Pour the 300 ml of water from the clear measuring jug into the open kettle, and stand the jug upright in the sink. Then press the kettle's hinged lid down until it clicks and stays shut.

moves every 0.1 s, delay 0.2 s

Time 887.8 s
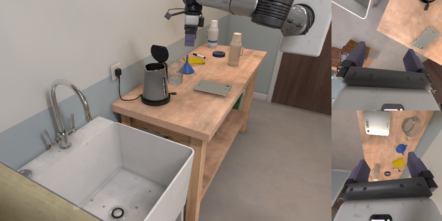C530 R556547631497600498401497516094e619519683 L524568517498600503515497599094e580527455

hold
B500502506
B500508521
B500516539
B500521550
B501521550
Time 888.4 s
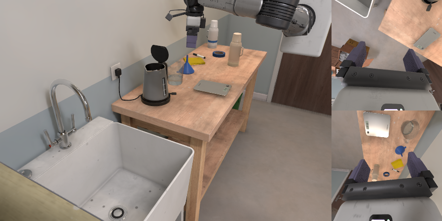C530 R553547625497600498401497512094e616519680 L526569510498600503511497599094e582526452

B502516540
B501508522
hold
hold
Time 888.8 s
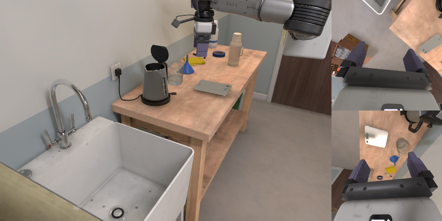C530 R543547601498600497400497499094e597519664 L531568483497600503498497600094e596527433

hold
hold
hold
hold
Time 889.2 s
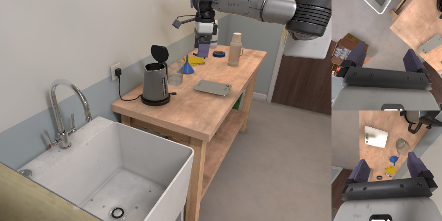C530 R543547601497600497400497499094e596519663 L532568483497600503497497600094e598527432

hold
R500504500e500504500 L500504500e500504500
R500510500e500510500 L500510500e500511500
R500517500e500517500 L500517500e500517500
R500522500e500521501 L500522500e500521500
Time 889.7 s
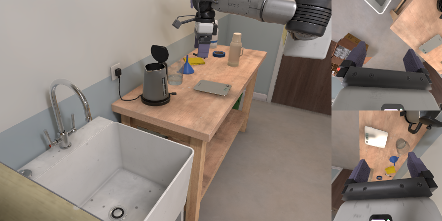C530 R543548601497600497400497499094e596520663 L531569483497600503497497600094e598527432

R500526500e500523501 L500525500e500523499
R500525500e500523501 L500525500e500522500
R500523500e500523501 L500524500e500522500
R500519500e500521500 L500519500e500520500
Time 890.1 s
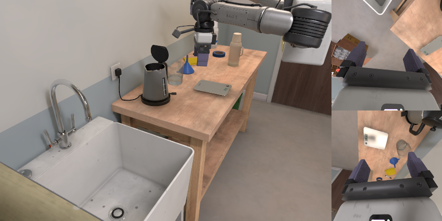C530 R543557601497600497400497499094e596528663 L531578483497600503497497600094e598536432

R500519500e500520500 L500518500e500520500
R500519500e500519500 L500519500e500520500
R500520500e500519500 L500520500e500519500
R500519500e500519500 L500519500e500518500
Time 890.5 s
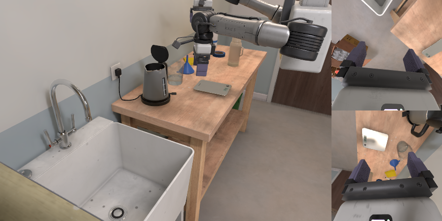C530 R543566601497600497400497499094e596538663 L531588483497600503497497600094e598545432

R500518500e500519500 L500518500e500519500
R500519500e500519500 L500519500e500520500
R500519500e500519500 L500519500e500519500
R500516500e501517500 L500516500e500517500
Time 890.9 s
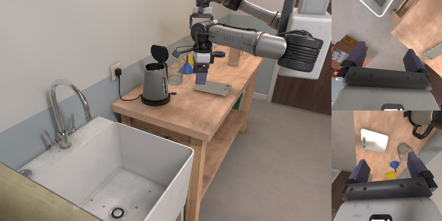C530 R543576601497600497400497499094e596548663 L531597483497600503497497600094e598556432

R500511500e501514499 L500511500e501515501
R500505500 L500505500
L500501500
hold
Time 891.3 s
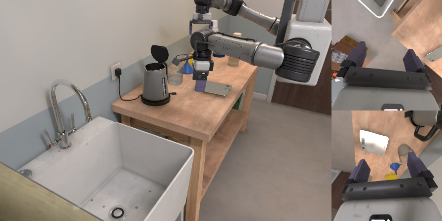C530 R543582601498600497400498499094e596554663 L532604483497600503497497600094e598562432

hold
hold
R496504500499500500468
R491508501498501500500
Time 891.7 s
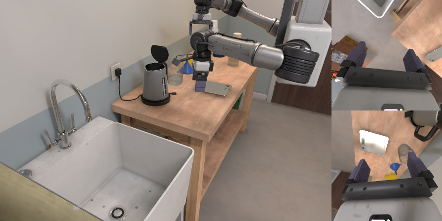C530 R543582601497600497400497499094e596554663 L531603483497600503497497600094e598561432

R485515504497503500500
R480522508495504501500
R475527515493505501500
R473530523492506501500
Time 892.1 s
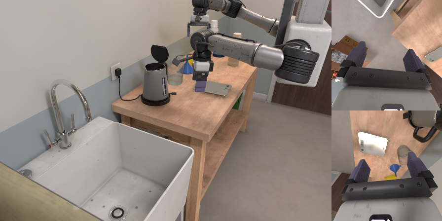C530 R539585602498600495400498501094e595556663 L532603483497600503497497600094e598561432

R474531531491506502500
R477529535491506502500
R481526539491507502500
R484525541491507501500
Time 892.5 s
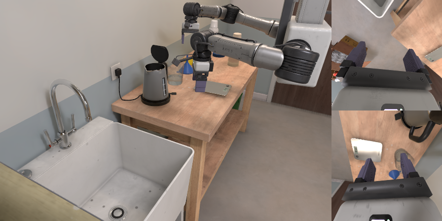C530 R528598611495598483400497509062e594567667 L531603483497600503497497600094e598561432

R487524543492506501500
R489523544492506502500
R491522546492506502500
R493521546492506501500
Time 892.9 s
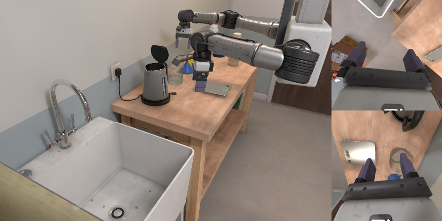C530 R520609629492595471402497520062e598577676 L532603483497600503497497600094e598561432

R495522544492506501500
R496523543493506501500
R498523536494505501500
R500521527495504501500
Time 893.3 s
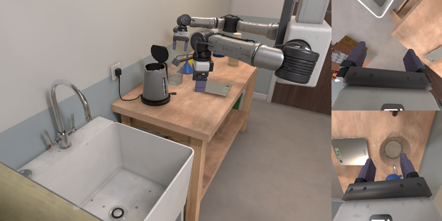C530 R516620651486590459405499530062e603587684 L531603483497600503497497600094e598561432

R501516517
R501511508
R500506502500500500500
hold
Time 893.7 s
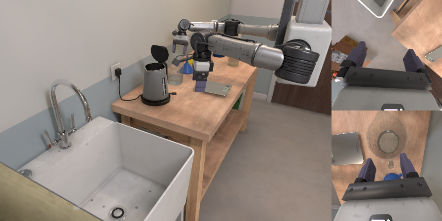C530 R516628661483587454406500534062e605592686 L532603483497600503497497600094e598561432

hold
hold
R500502502500500500496
R502506505
R505513513
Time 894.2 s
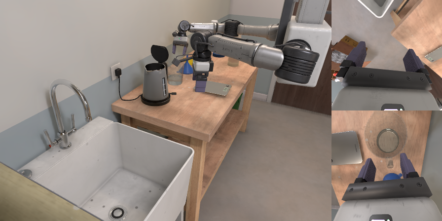C530 R516629662483587454406500534062e605592686 L532603483497600503497497600094e598561432

R508520519
R508530520500501500500
R507539517500502500487
R503539507
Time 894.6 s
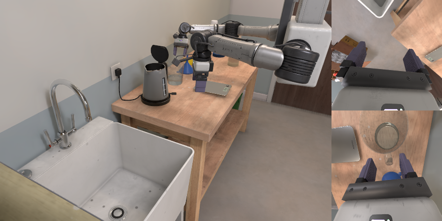C530 R518636668483587454406500535058e608597688 L532603483497600503497497600094e598561432

R499534498
R496526492
R496519491
R497513493
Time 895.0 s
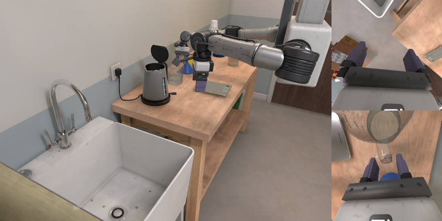C530 R519650670483587454407500536045e608603687 L532603483497600503497497600094e598561432

R498510495
R499505496
hold
hold
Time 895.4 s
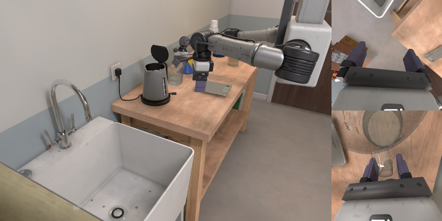C530 R518657667483587455407500536045e607606684 L532603483497600503497497600094e598561432

R500500501500500500460
R500500501500500500460
R500500500500500500460
hold
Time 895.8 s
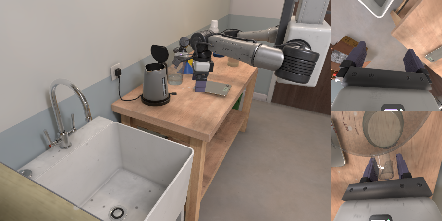C530 R518657667483587455407500536045e607606684 L532603483497600503497497600094e598561432

hold
R500500500500500500463
hold
hold
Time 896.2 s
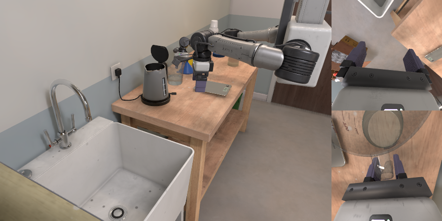C530 R518657667483587455407500536028e607606684 L532603483497600503497497600094e598561432

hold
hold
R500495499
R500488498
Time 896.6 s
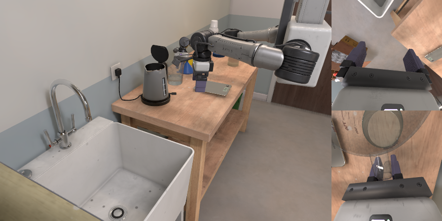C530 R518657667483587455407500536022e607606684 L532603483497600503497497600094e598561432

R499476497499501501500
R499465497
R499454496499502501500
R499448494499503500500
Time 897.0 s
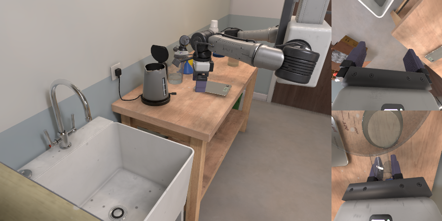C530 R518653666483588456407500537022e607604686 L532603483497600503497497600094e598561432

R498446492498504500500e502472506
R498446491498505501500
R499446492499508501500
R499446492499509501500
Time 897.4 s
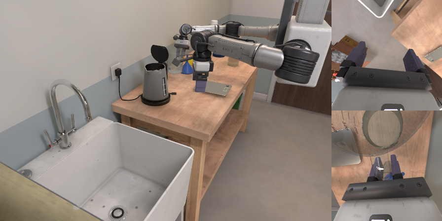C530 R518632663481588457409500540022e608593689 L532604483497600503497497600094e598561432

R498446491498511501500
R498446490498513501500
R498448489499515501500
R498451490499517501500
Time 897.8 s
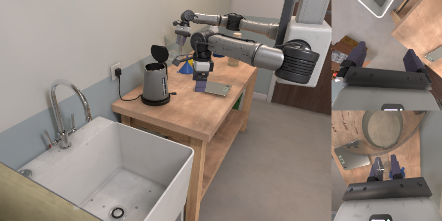C530 R517609660475588460415500553022e609582690 L532603483497600503497497600094e598562432

R498456490499518501500
R498461491498518501500
R498467492498518501500
R498470493499518501500
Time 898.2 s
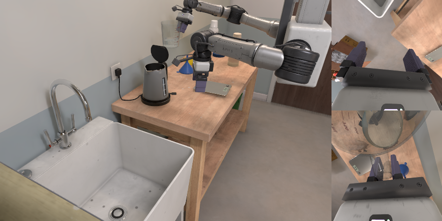C530 R517586655464588469434499575022e609568688 L532603483497600503497497600094e598561432

R499473493499517501500
R499474493499517501500
R499477494499517502500
R499480494499517502500
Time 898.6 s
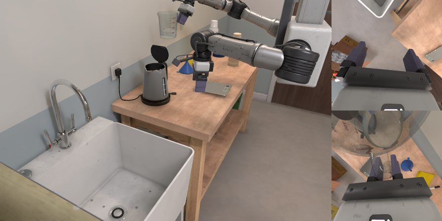C530 R516574652457588479457500590022e609559685 L532603483497600503497497600094e598561432

R499484495499514502500e501484494
R499487496499511502500
R499491498499509502500
R499494498500506501500
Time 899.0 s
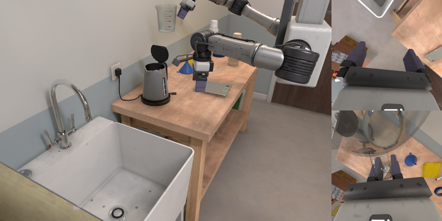C530 R516567649453588490479500598022e609553682 L532604483497600503497497600094e598562432

hold
hold
R500498501500500502500
hold
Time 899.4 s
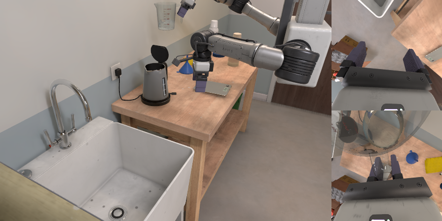C530 R516565648452588493486500599022e609552681 L532603483497600503497497600094e598562432

R500498500
B501503500
B502510501
B502518502
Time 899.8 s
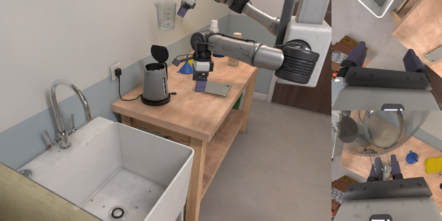C530 R516565648452587494487500599022e609552681 L532603483497600503497497600094e598562432

B504525503
B506532503
B507538504
B508544504
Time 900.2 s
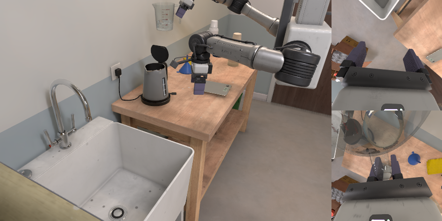C530 R513565642452588493486500599022e605552675 L529604476497600503497497600094e595561426

B508549505
B509554505
B511558506
B512562506
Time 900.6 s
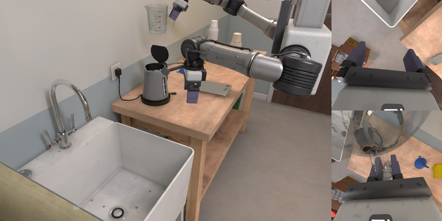C530 R502565623452588493485500599022e595552657 L521604458497600503496497600094e588562408

B513565507
B514568507
B514570507
B514570507
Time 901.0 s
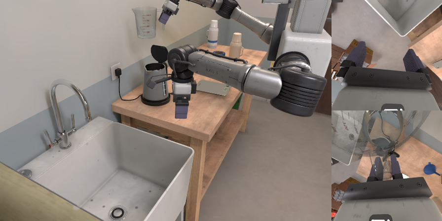C530 R486565592452588492483500598022e576552625 L508604428497600503493497600094e575562375

B515570508
B516569507
B516568507
B515566507
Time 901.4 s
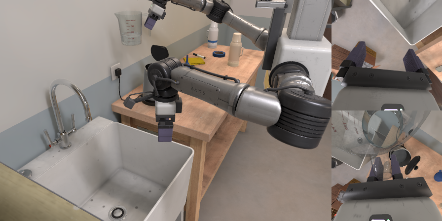C530 R470565561453588491480500598022e558552596 L495604397497600503491497600094e563562346

B515563507
B515560506
B514556505
B513551505
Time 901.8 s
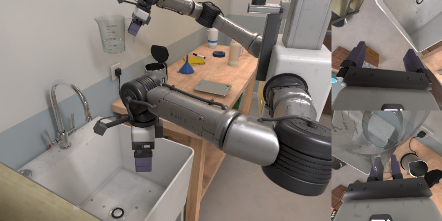C530 R456565535453588490479500598022e546552575 L485603371497600503489497599094e555562326

B512545505
B510539504
B509533504
B508527503
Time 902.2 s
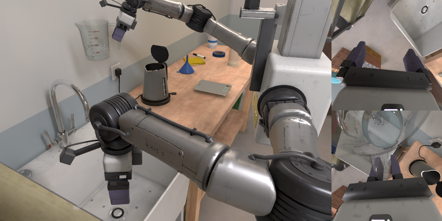C530 R444565512453588489477500597022e533552554 L475603348497600503488497599094e546562304

B505521502
B503513501
B502506501
hold
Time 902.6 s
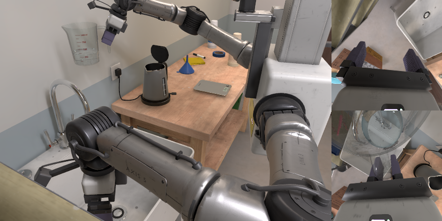C530 R437565499453587489476500597022e527552542 L470603336497600503487497599094e541562293

hold
hold
hold
hold
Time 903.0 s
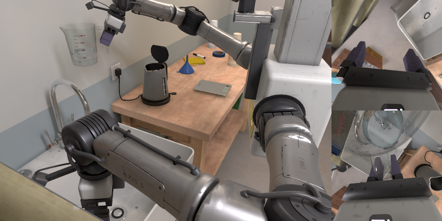C530 R436565498453588489476500597022e526552540 L470604335497600503487497599094e541562291

R501496503500502501500
R502494506499504501500
R503490511499507502500
R505487515500511502500
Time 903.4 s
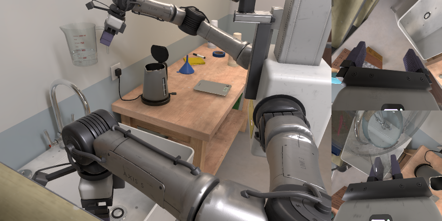C530 R437565498453588489477500597022e526551540 L470603335497600503487497599094e541562291

R507486519500515502500
R508487523499517501500
R509489524499517501500
R509493524500517502500
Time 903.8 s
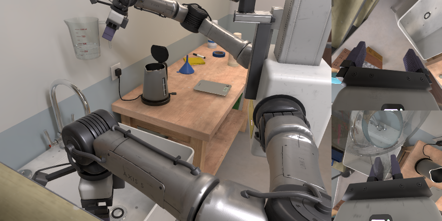C530 R439560504451587497493500600022e529548542 L470603335497600503487497599094e541562291

R509497523500518502500
R509501523500518501500
R509505522500517501500
R509508521500518501500
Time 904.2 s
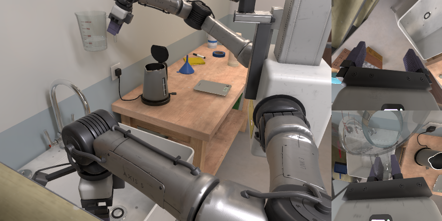C530 R443558516453587511524501597022e533546546 L470603335497600503487497599094e541562291

R509511520500518500500
R509514519500518500500
R509517517500517500500
R509518516500517500500
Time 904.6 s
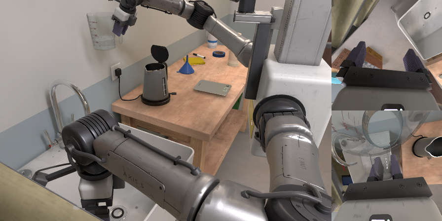C530 R447563525459588523550501587022e536547550 L470603335497600503487497599094e541562291

R509521514499518500500
R509522511499518500500
R509523510499518500500e499504503
R508522508499517499500
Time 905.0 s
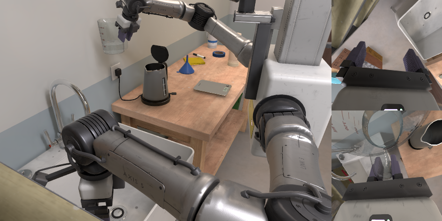C530 R451571531466589531569501572022e537549552 L470603335497600503487497599094e541562291

R508521506499517499500
R508522503498517499500
R508521502498517499500
R508520501497517499500
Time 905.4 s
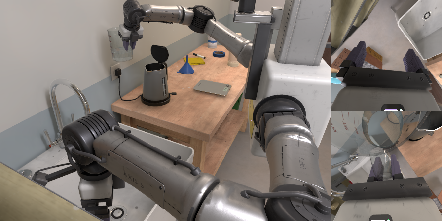C530 R454581535478591536586501551022e537552554 L470603335497600503487497599094e541562291

R508518500496517499500
R508517499495517499500
R507515499494516499500
R507514499493515499500
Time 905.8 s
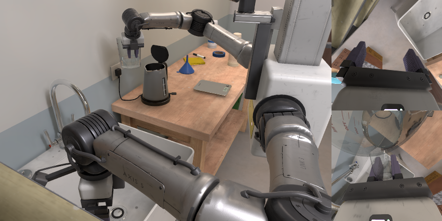C530 R459592535491594533597501523022e536558555 L470603335497600503487497599094e541562291

R507511500492515500500
R507509500490514500500
R506506501489513501500
R505504503488512501500
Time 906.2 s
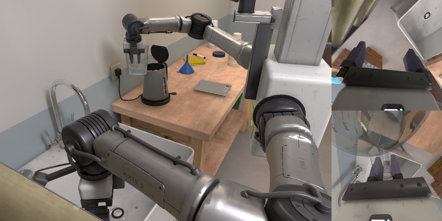C530 R462598535499597523600501502022e536561557 L470603335497600503487497599094e541562291

R505501504487511502500
R505498506487510502500
R505496507486508503500
R504495508486507504500
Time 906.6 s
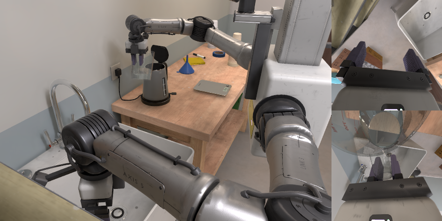C530 R464600536500600500598500481022e542566563 L469603335497600503487497599094e541562291

R503494508488506504500
R502494507490504503500
R502494505493502502500
R501495504496502501500
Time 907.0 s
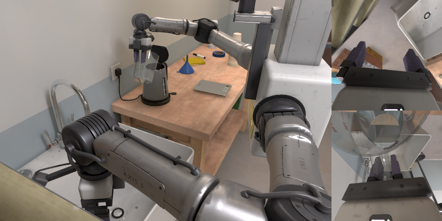C530 R466599538494598481596500472022e546569567 L470603335497600503487497599094e541562291

Re500496499
R500498501501500499500
hold
hold
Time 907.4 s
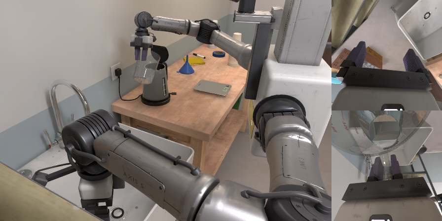C530 R466597540492596474595500469022e548570569 L470603335497600503487497599094e541562291

R500497503499500500500
R501494505497500501500
R503490509494500502500
R504487511492500502500
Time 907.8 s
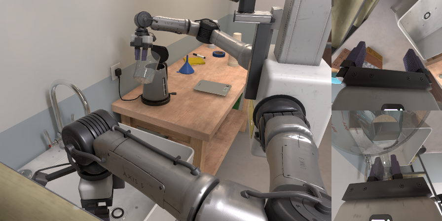C530 R467597541492596472595499469022e549570569 L470603335497600503487497599094e541562291

R504487512492500502500
R503489510493499503500
R503491508494500503500
R502493507495500502500
